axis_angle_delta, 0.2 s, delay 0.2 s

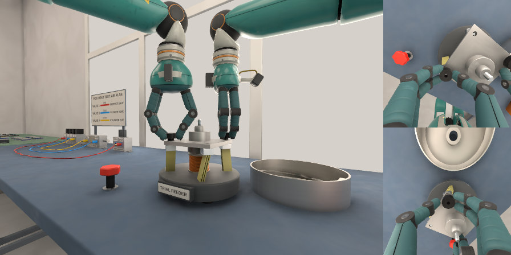R 588 -28 128, 0 0 -100, -100 -9 0, 25, tips 0 -22 145, 12 20 146, -12 21 147. L 549 89 126, 0 0 -100, 6 -100 0, 15, tips 0 16 145, 12 -16 146, -12 -16 146. Base. Camera 188 9 144, 99 10 -2, 10 -99 0

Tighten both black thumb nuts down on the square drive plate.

right position: 0.0 0.1 -0.2; rotation: -0.01 -0.02 1.00 29.8; gripper: 1.6; thumb: 0.0 0.6 -0.1; index: 0.0 -0.5 -0.1; middle: 0.0 -0.5 -0.1
left position: -0.2 0.1 -0.1; rotation: 0.00 0.00 -1.00 30.0; gripper: 2.2; thumb: 0.0 0.4 0.0; index: 0.0 -0.4 0.0; middle: 0.0 -0.4 0.0
base: 0.0 0.0 0.0
